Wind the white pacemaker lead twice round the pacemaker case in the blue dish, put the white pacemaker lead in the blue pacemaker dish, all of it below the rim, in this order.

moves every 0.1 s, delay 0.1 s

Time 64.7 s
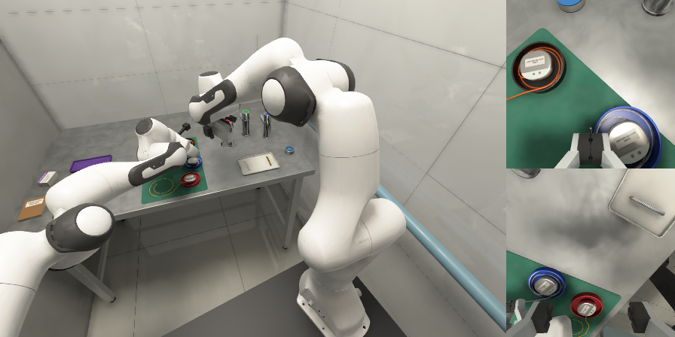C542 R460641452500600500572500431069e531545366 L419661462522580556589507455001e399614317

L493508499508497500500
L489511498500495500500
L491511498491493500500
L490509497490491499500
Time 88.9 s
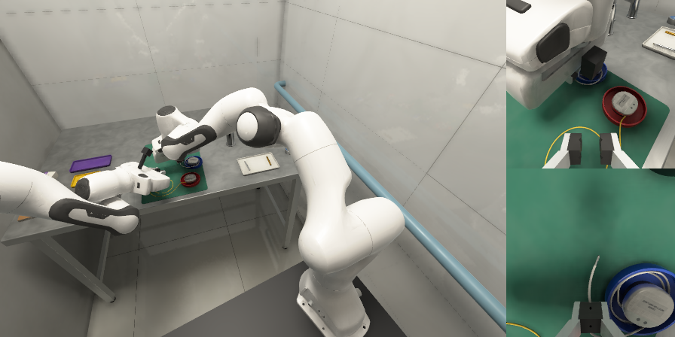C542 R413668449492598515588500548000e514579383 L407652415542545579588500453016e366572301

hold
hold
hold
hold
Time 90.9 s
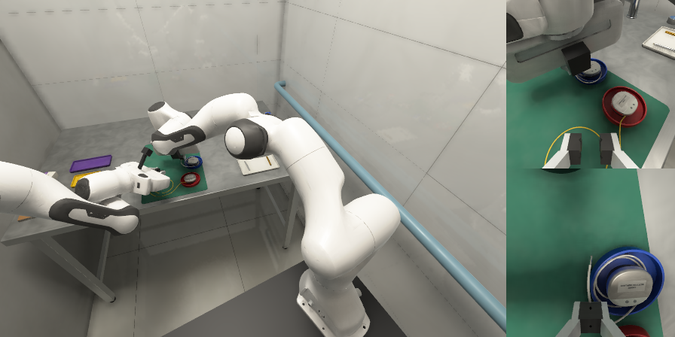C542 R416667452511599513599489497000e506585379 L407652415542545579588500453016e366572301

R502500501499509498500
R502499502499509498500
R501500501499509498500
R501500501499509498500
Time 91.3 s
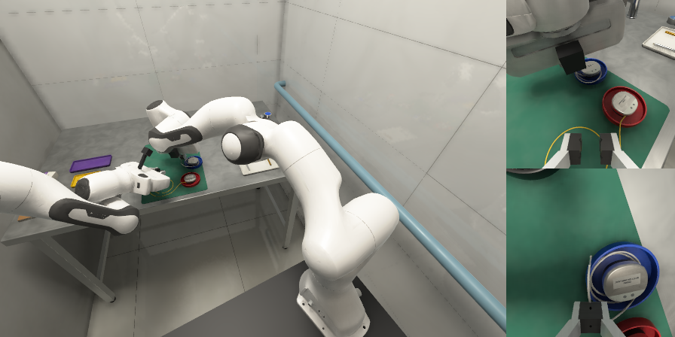C542 R417666453516598509598486483000e504589378 L407652415542545579588500453016e366572301

R501500501499509499500
R501500501499509499500
R501500500499508499500
R501500500500508499500
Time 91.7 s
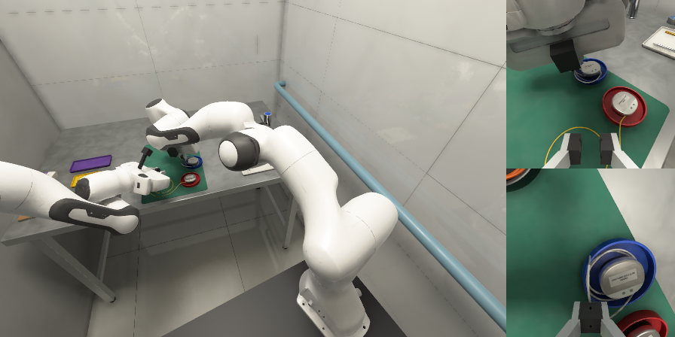C542 R418666453518598506595484471000e502593378 L407652415542545579588500453016e366572301

R502499502500509499500
R501499501499510499500
R501501500499509500500
R501500500500508500500
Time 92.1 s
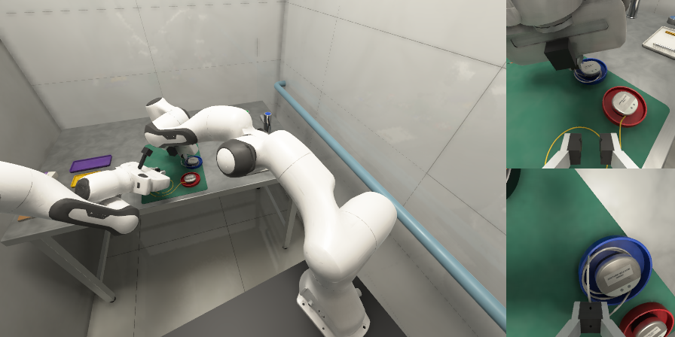C542 R418666453520598502589483458000e500598377 L407652415542545579588500453016e366572301

R502499501500508500500
R501500500499507500500
R501500501499505500500
R501501500
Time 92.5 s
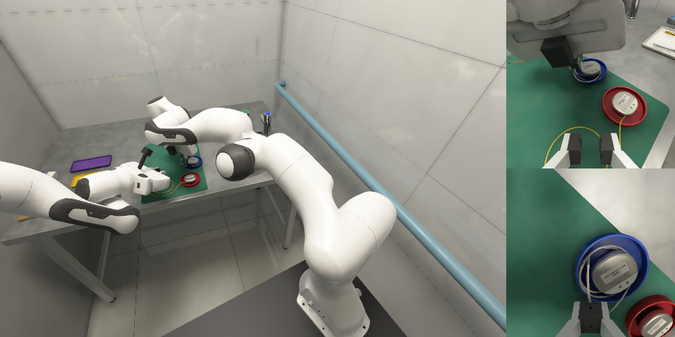C542 R419666454519598499584483448000e499601377 L407652415542545579588500453016e366572301

hold
hold
hold
hold
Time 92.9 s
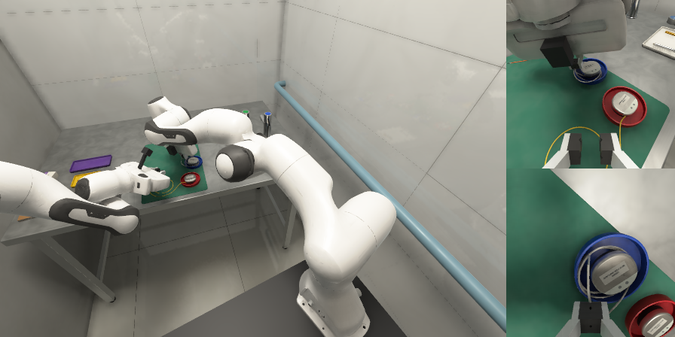C542 R419666454519598499583483448000e499602377 L407652415542545579588500453016e366572301

hold
hold
hold
R500500501500503500500
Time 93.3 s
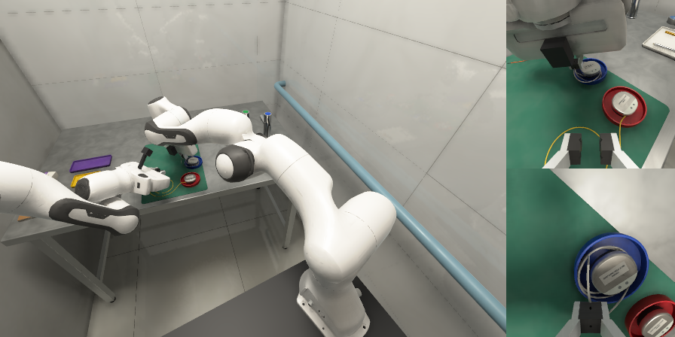C542 R419666454519598499584483448000e499602377 L407652415542545579588500453016e366572301

R501500501500507500500
R501502500500508500500
R501502500500508501500
R500505499499506502500
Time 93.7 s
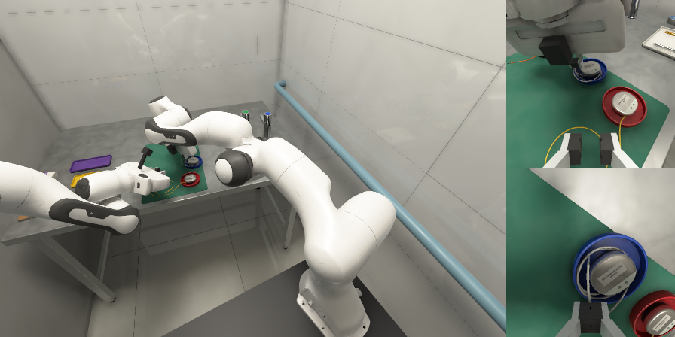C542 R419667454519598497577483438000e499605376 L407652415542545579588500453016e366572301

R501504501499503502500
R501504501499502502500
R500504502499503502500
R501503504499505503500
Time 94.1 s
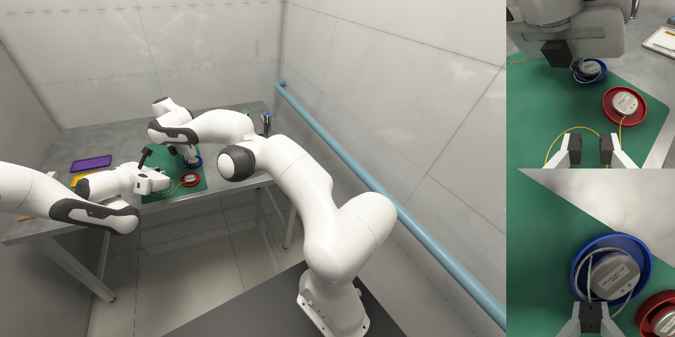C542 R420668454516599495575484435000e500603378 L407652415542545579588500453016e366572301

R500503504499507503500
R502499505499508502500e499515499
R501500503499507502500e497520497
R500501502499504501500e498513498
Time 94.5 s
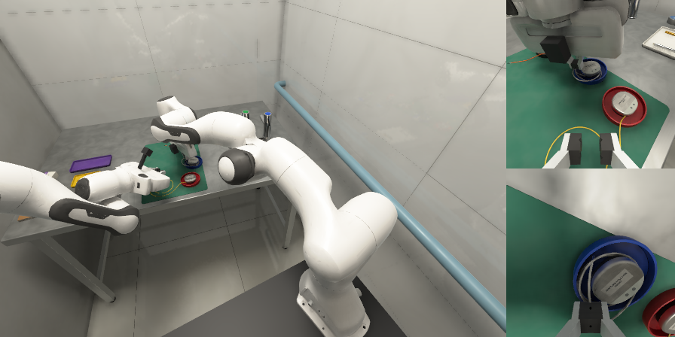C542 R420669456511599491567486427000e500609378 L407652415542545579588500453016e366572301

hold
R500500500500500500500
R500501500
hold
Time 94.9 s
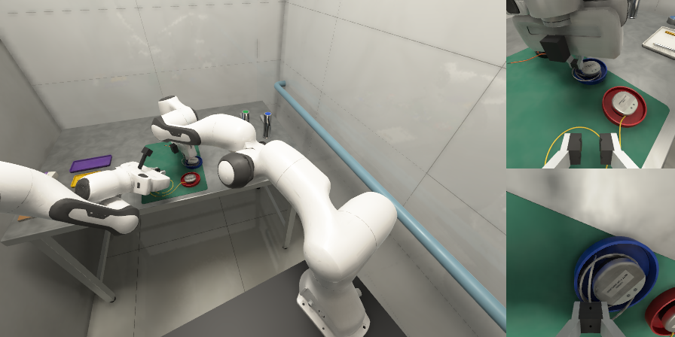C542 R420669457510599491566486426000e500610377 L407652415542545579588500453016e366572301

hold
hold
hold
R501500502501502500500e497513496
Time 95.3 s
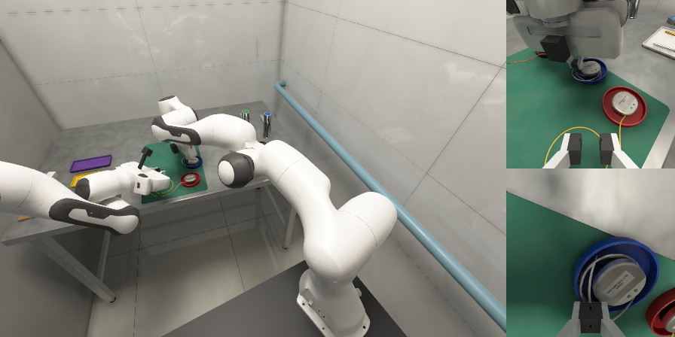C542 R420669456510599491566486426000e500610378 L407652415542545579588500453016e366572301

R501500502502503500500
R501501501501504500500
R502500503501504500500
R503499504501504499500
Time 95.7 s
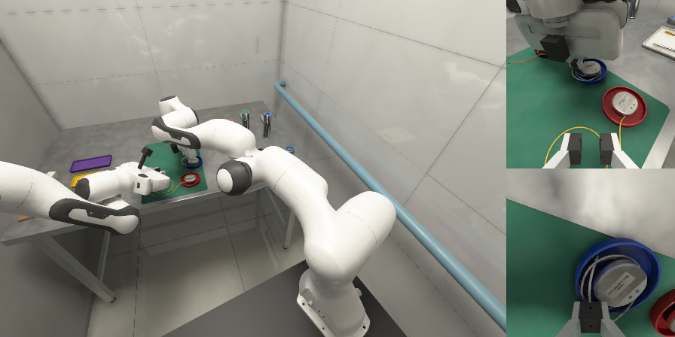C542 R420669458509599493562488422000e499616376 L407652415542545579588500453016e366572301

R502501502500504499500
R502500502500505499500
R502500503501505499500
R500500501501505500500e503488503
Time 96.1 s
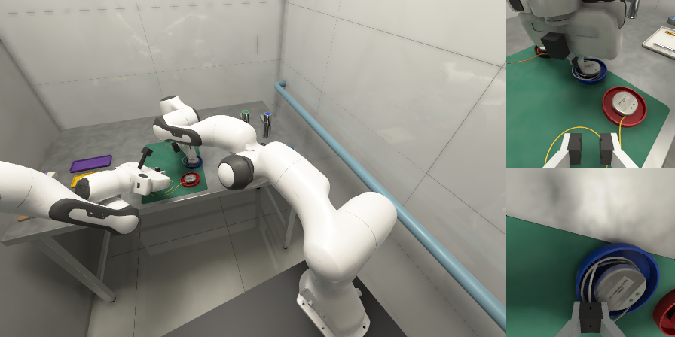C542 R421669459511599492556488418000e500611378 L407652415542545579588500453016e366572301

R501500502500505500500e503483504
R503499503500503500500e502487502
Re500495500
hold
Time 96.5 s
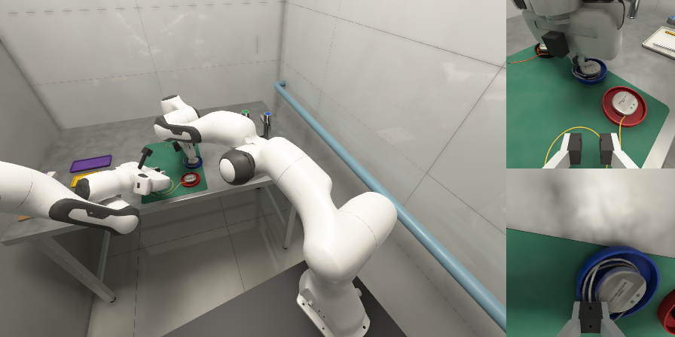C542 R422669459510599492552488415000e501607379 L407652415542545579588500453016e366572301

L500500500
hold
hold
hold
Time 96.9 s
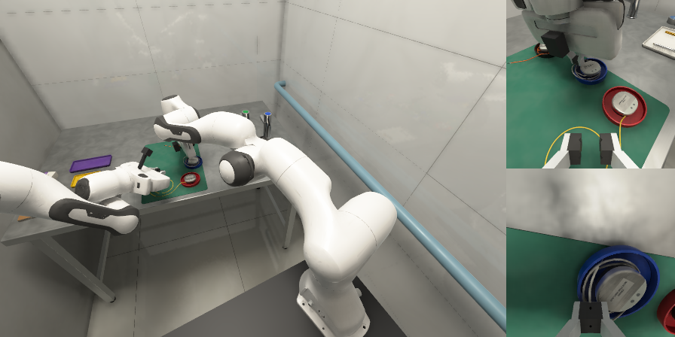C542 R422669459510599492552488415000e501607379 L407652415542545579588500453016e366572301

hold
hold
R500500500500500500512
hold
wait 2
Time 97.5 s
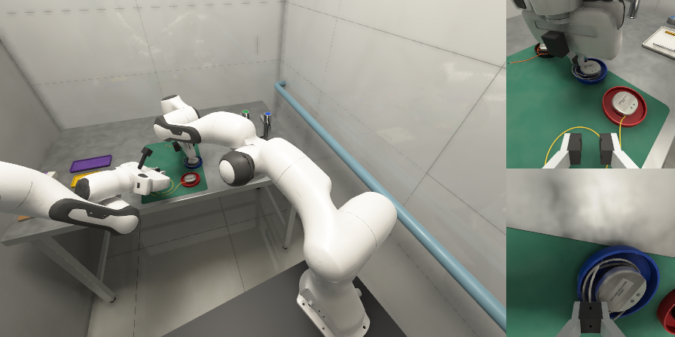C542 R422669459510599492552488415008e501607379 L407652415542545579588500453016e366572301

hold
hold
hold
hold
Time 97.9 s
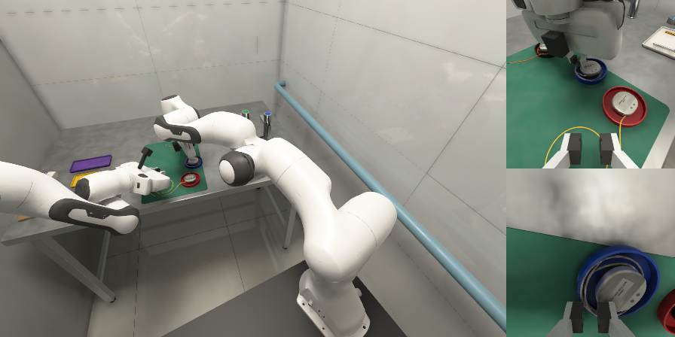C542 R422669459510599492552488415012e501607379 L407652415542545579588500453016e366572301

hold
hold
R500497500e500490500
R499492500501500500500
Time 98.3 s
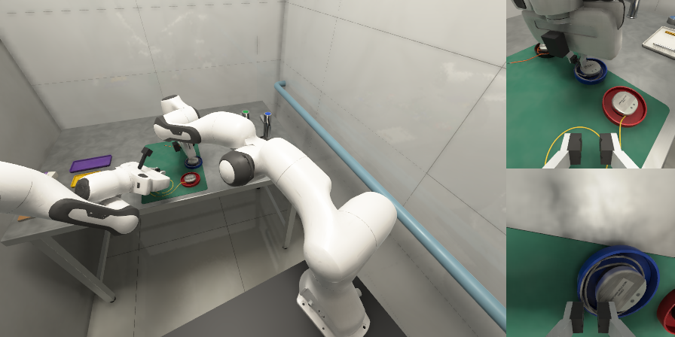C542 R422669459510599492552488416012e501607379 L407652415542545579588500453016e366572301

R500488500502504501520
R503491497503509503500
R506492496504512504500
R505492494504513505500
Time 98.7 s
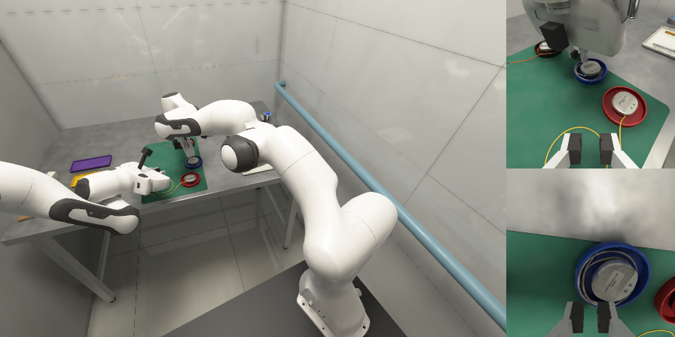C542 R423665458506600496542493410016e505588379 L407652415542545579588500453016e366572301

R506494494504517504535
R509495492503524503500
R509498491502526503508
R508501493502521502500
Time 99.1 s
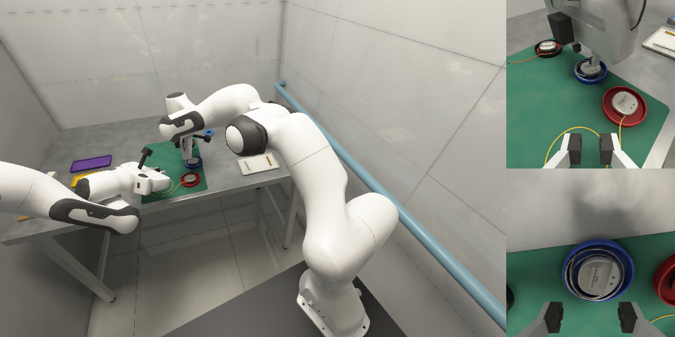C542 R426663455501600499515499401058e508577378 L407652415542545579588500453016e366572301

R505502495500512500500
R501501498500505500500
R501499501500501500500
hold
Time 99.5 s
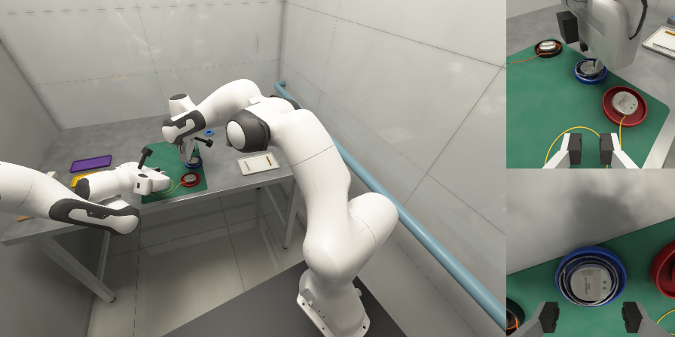C542 R428663454500600501497501400058e510572376 L407652415542545579588500453016e366572301

hold
R495501500500494504493
R489501501500487509479
R484502502498479515500
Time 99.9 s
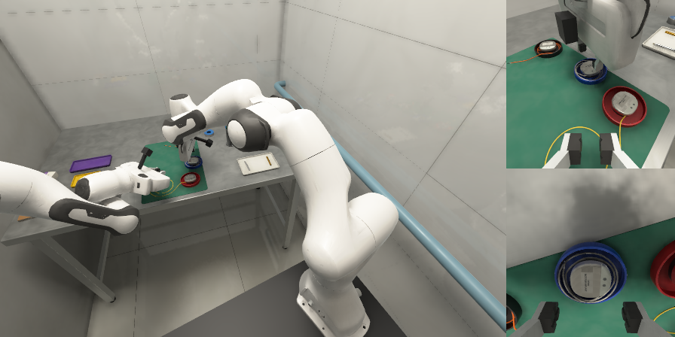C542 R426663454496600500505500400058e510572376 L407652415542545579588500453016e366572301

R480504502496474520472
R482509503495476519500
R486512502496482514500
R492512501497491508500
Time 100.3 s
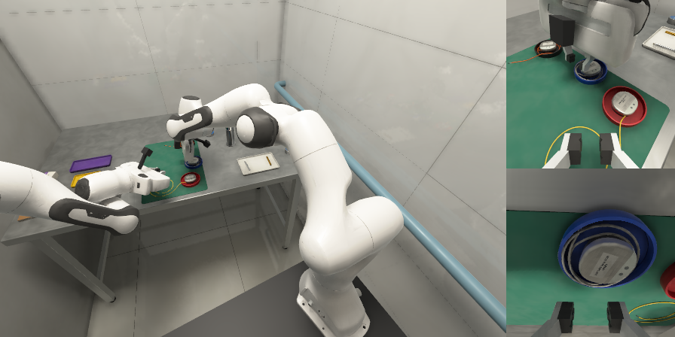C542 R418667454472595487542500409030e515580384 L407652415542546579588500453016e366572301

R497509501
R500505501500500501500
R500502500
hold
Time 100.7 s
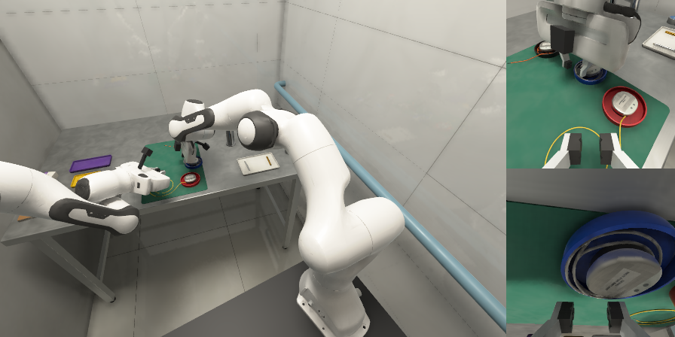C542 R417669455469594485544500410030e515583385 L407652415542545579588500453016e366572301

hold
R500502500
R500503500
R500504500
R500503500
